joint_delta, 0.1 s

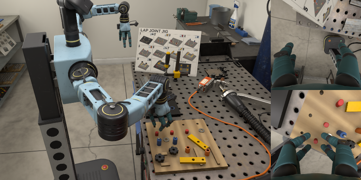R joints 104 84 -107 132 -94 82 -62, 374 -293 76, 9 4 -100, 34 -94 0, 26, tips 19 -21 132, 19 21 131, -19 22 131, -19 -22 131. L joints 3 106 9 109 -71 96 -69, 387 417 207, 0 0 -100, 0 -100 0, 112, tips 19 66 131, 19 -66 131, -19 -66 131, -19 66 131. Torso joints 671. Base. Camera 47 -1071 777, 22 82 -53, 96 -27 -1

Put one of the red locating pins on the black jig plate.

R481506487506472477503501t500500499i500501500m500500500r500500500 B500500500
